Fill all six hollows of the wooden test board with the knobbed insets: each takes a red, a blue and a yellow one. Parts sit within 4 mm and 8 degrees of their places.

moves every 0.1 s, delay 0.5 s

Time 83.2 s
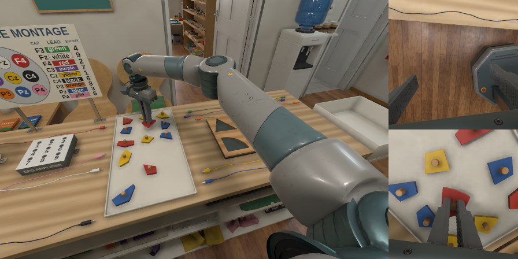C541 R448621408500600501421500562012e523546367 L370583252500600500587500549128e361499169 E471541

R553499485499539500500
R553499485499539500500
R553499485499539500500
R552499485499539500500e549496493
R552499485500539500500e548495491
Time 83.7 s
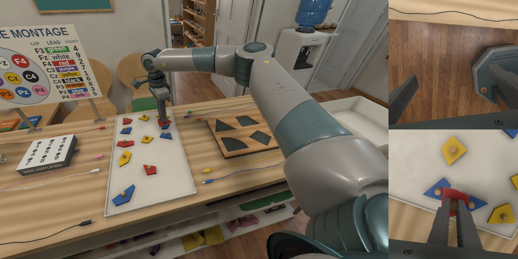C541 R469618402500600501466499594012e548541370 L370584252500600500587500549128e361499169 E471541

R552500485500539500500e548496489
R552500485499539500500
R552499485499539500500
R552500485499539500500
R552500485500539500500
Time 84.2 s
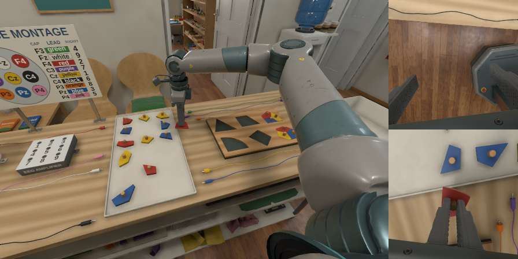C541 R489618397500600500517500599012e570538368 L370584252500600500587500549128e361499169 E471541

R552502485500539500500
R551504485499538500500
R550508485499535500500e540505478
R547512487499531499500e538508478
R537516489500524499500e528509483
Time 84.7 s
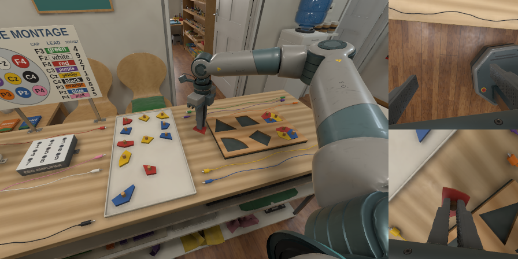C541 R510618391500600500568500574012e592539361 L370584252500600500587500549128e360499169 E471541

R527519492500517499500
R515517495
R508513497500504500500
R502507498
hold
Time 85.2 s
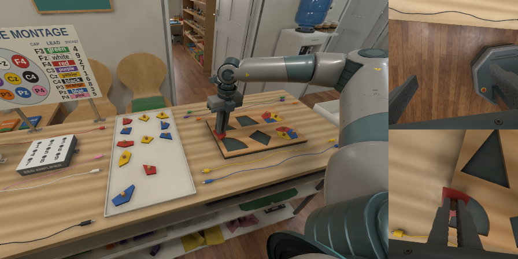C541 R531621386500600500595500531012e610542352 L370584252500600500587500549128e360499170 E471541

hold
hold
hold
hold
hold
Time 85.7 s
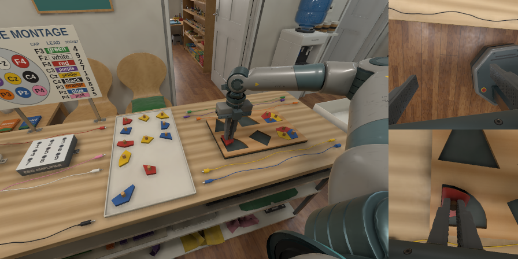C541 R536627385500600500598500520012e613545350 L370584252500600500587500549128e360499170 E471541

R499499500
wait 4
R500500499
R501501499
R501503499
R501504499
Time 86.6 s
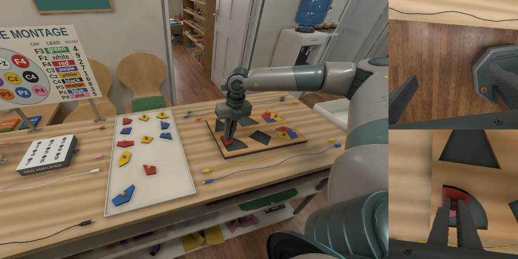C541 R536628385500600500598500520012e612545351 L370584252500600500587500549128e360499170 E471541

R501505499
R501505499
R500505500
R499504500
R498504501
R498503501
hold
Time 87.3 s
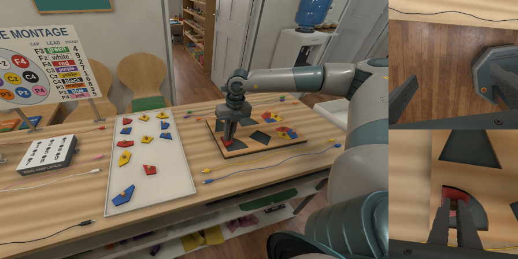C541 R536629385500600500598500520012e612545351 L370584252500600500587500549128e360499170 E471541

R499501500
hold
hold
R500499499
hold
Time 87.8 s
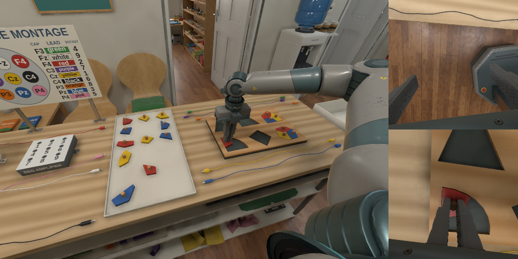C541 R535631385500600500598500520012e611546352 L370584252500600500587500549128e360499170 E471541

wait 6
R500499499500500500516
R500500499
R499501500
R500501500
R500499500
R501494499
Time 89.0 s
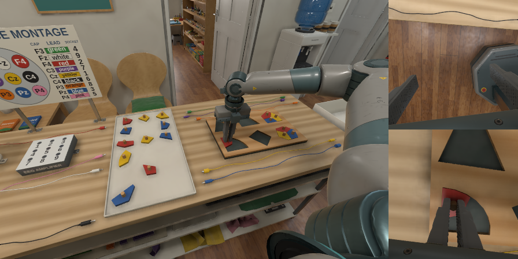C541 R535631385500600500598500520012e611546351 L370584252500600500587500549128e360499170 E471541

R499486499
R491476500
R480469503500499500500
R462469506500497500500
R447474508500495500500
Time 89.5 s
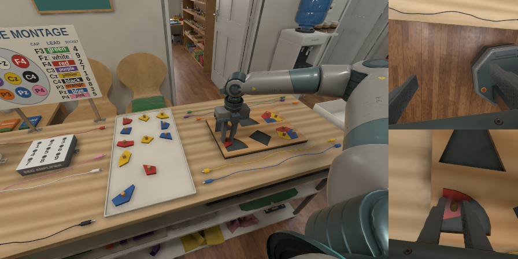C541 R535632385500600500598500520028e611546351 L370584252500600500587500549128e360499170 E471541

R435483509500494500500e440484530
R430490510500493500500
R429494511500493500500
R429497511501493500500
R429499511501494501500
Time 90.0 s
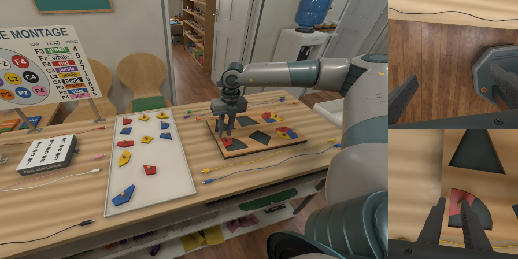C541 R527622387500600500598500522028e603541356 L370584252500600500587500549128e360499170 E471541

R429501510501494501500
R430504510500494501500e428502512
R434508510500495501500
R444513509501496501500
R457516507
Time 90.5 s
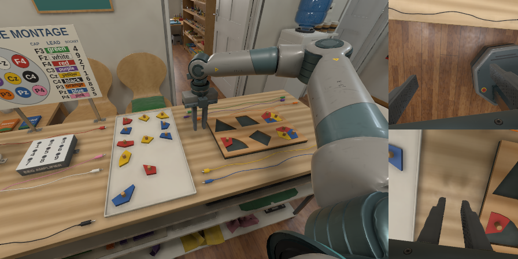C541 R495618392501600500595499532028e575538367 L370584252500600500587500549128e361499169 E471541

R474516504
R488513502
R497509501
hold
hold
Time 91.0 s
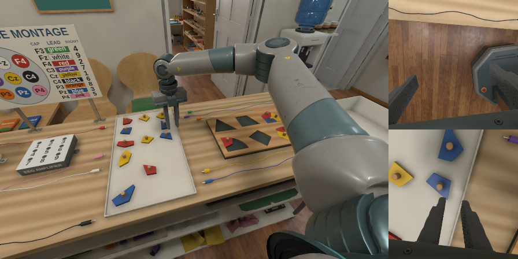C541 R471621395501600499592500538028e549540370 L370584252500600500587500549128e361499169 E471541

R501499499500500500500
R501499499
hold
R502503499
R502510499
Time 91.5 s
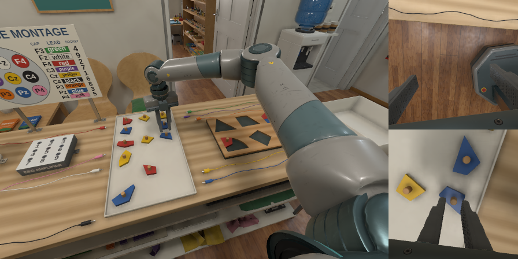C541 R465626396500600500592500539028e545542370 L370584252500600500587500549128e361499169 E471541

R503515499
R502517499
R501514500
R501509500
R501505499
R501502499
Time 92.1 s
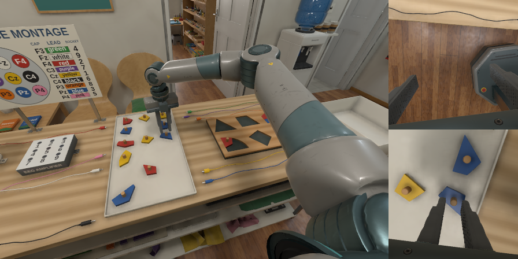C541 R466629396500600500592500539028e545544370 L370584252500600500587500549128e361499169 E471541

hold
R501499500500500500479
hold
hold
R501499499
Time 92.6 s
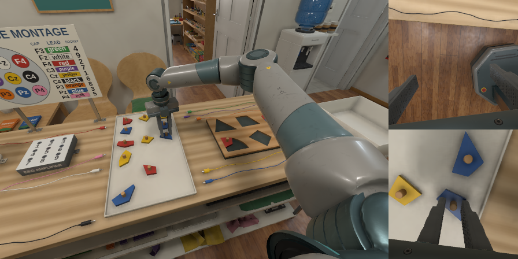C541 R466633396500600500592500539028e545546370 L370584252500600500587500549128e361499169 E471541

hold
R501496499
R501491499
R506481498500499500500
R513471496500498500500
R527466492500495500500
R543468488500492500500
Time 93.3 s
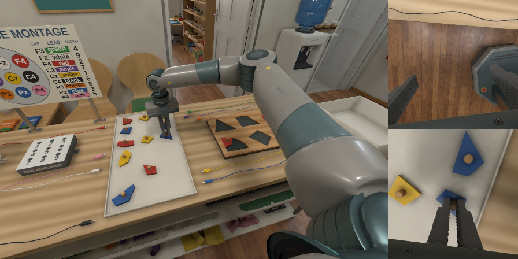C541 R466633396500600500592500539012e545546370 L370584252500600500587500549128e361499169 E471541

R556475484500489500500
R564483482499487500500e564490491
R567490481499487500500e565494488
R568496480499486499500
R568498479499486499500
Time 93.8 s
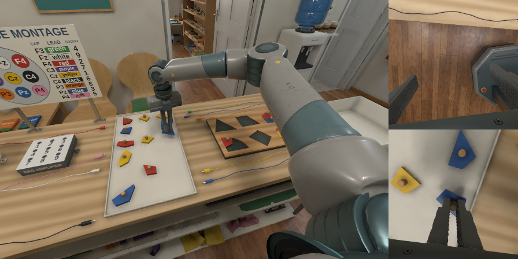C541 R473622394500600501590500543012e554540370 L370584252500600500587500549128e361499169 E471541

R569500479499486499500
R569500480499486500500
R569502480499487500500
R567505480499487500500
R566508480499488499500e557510466
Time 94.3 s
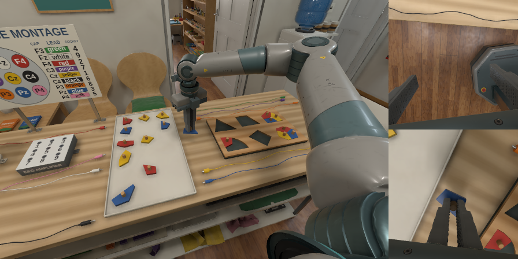C541 R500618386500600501580500559012e582538365 L370583252500600500587500549128e361499169 E471541

R557514482500490499500
R545519486500493499500
R529520491
R516518495
R506512498
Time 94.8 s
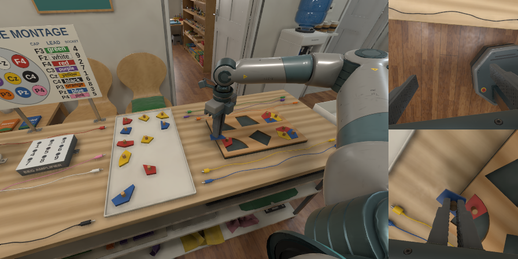C541 R528619379499600500567500574012e609542353 L370583252500600500587500549128e360499169 E471541

R502506498
hold
hold
hold
hold
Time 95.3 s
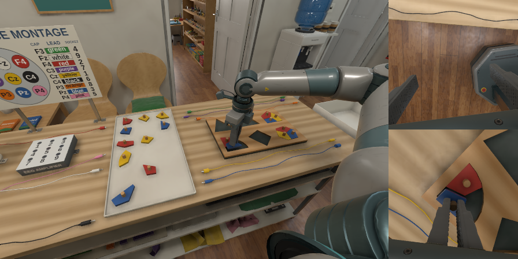C541 R540627376500600500563500578012e619547346 L370584252500600500587500549128e360499170 E471541

R500500500
R500501500
R500503500
R501504500
R501505499
R501505499
R500505498
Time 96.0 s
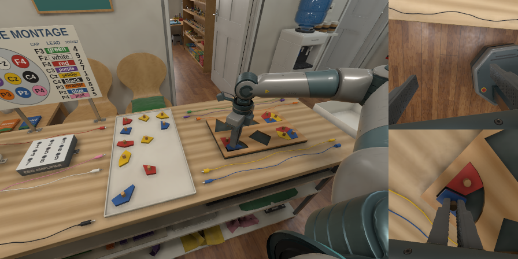C541 R540628375500600500563500578012e619547346 L370584252500600500587500549128e360499170 E471541

R499505498
R498504497
R498503497
hold
R500501498
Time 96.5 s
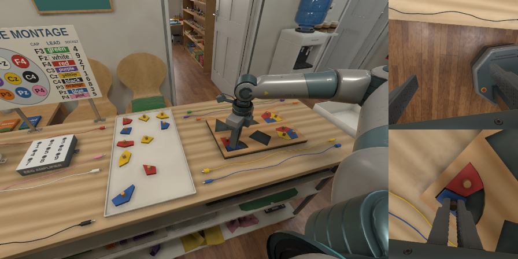C541 R541630376500600500563500578012e619548346 L370584252500600500587500549128e360499170 E471541

hold
hold
R500499499500500500500
hold
hold
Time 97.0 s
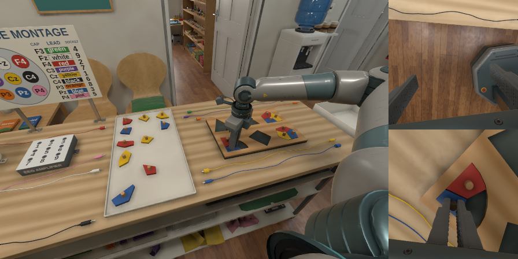C541 R540631375500600501563499578012e618548346 L370584252500600500587500549128e360499170 E471541

hold
R500500499500500500516
hold
R500496498
R500489499
R493478498
R484470497500499500500
R466469495500498500500
R451473494500497500500
R439481493499497500500e448482533
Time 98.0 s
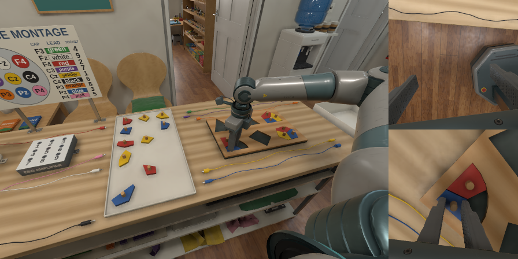C541 R540631375500600500563499578028e618548346 L370584252500600500587500549128e360499170 E471541

R434489492499496500500e440483534
R432494492500496500500e437485532
R432497491500496500500e435489529
R432498492500496501500e434492525
R431499492500496501500
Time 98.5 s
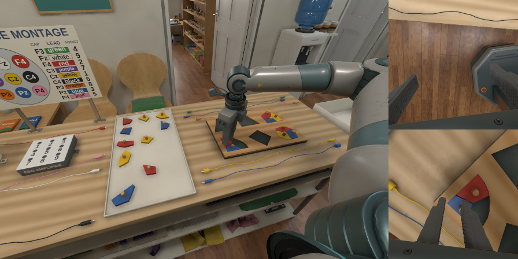C541 R528620374500600501561499579028e607542354 L370584252500600500587500549128e360499170 E471541

R431499492500496501500
R431499491
R432499491501497501500
R432499492501496501500e432499507
R432499492501496501500e431499503
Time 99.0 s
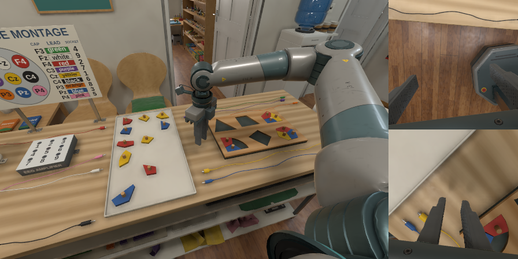C541 R500618370501600500557500582028e580537365 L370584252500600500587500550128e360499170 E471541

R432499492500496501500e430499499
R432500492500496501500
R433501492500496501500
R434504492500496501500
R436508492501497501500
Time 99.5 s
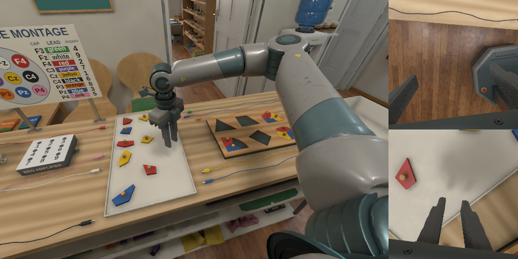C541 R468618366501600500552500586028e551536369 L370584252500600500587500549128e361499169 E471541

R446512494501498501500
R458516495
R475516497501499501500
R488514499
hold
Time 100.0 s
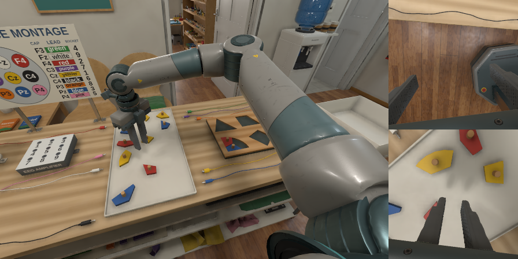C541 R442619363501600499547500588028e523538366 L370583252500600500587500549128e361499169 E471541

R500504500
hold
hold
R501499499
hold
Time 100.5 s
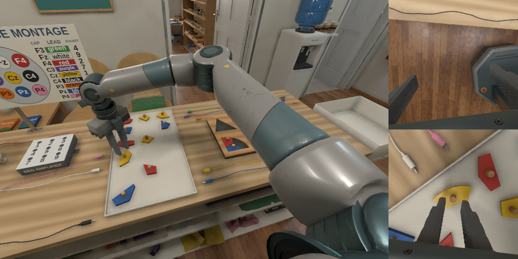C541 R428625361501600500546500589028e512543363 L370583252500600500587500550128e361498169 E471541

hold
hold
R502498500
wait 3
R501506500
R501513501
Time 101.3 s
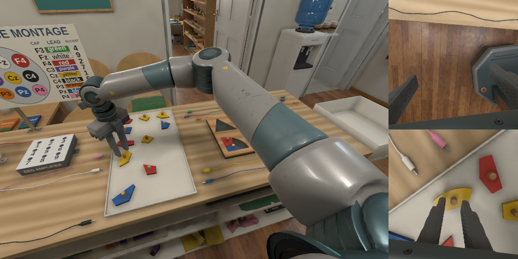C541 R428626361500600500546500589028e512543363 L370583252500600500587500549128e361499169 E471541

R501517500
R501516500
R501512499
R501508500
hold
R502501500500500500479
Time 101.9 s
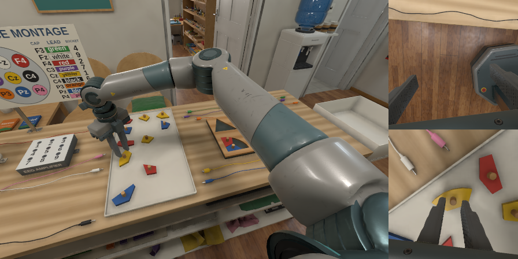C541 R428629362500600500546500589028e511545363 L370583252500600500587500549128e361499169 E471541

hold
hold
hold
R501498500
R501494500
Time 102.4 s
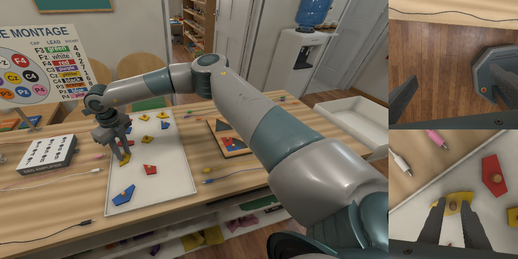C541 R428633362500600500546500589023e511547363 L370583252500600500587500549128e361499169 E471541

R502488500500501500500
R508477500500504501500
R517468502500509501500
R534466504500518500500
R550470507499527500500e545477511
R561478508499534500500e555478511
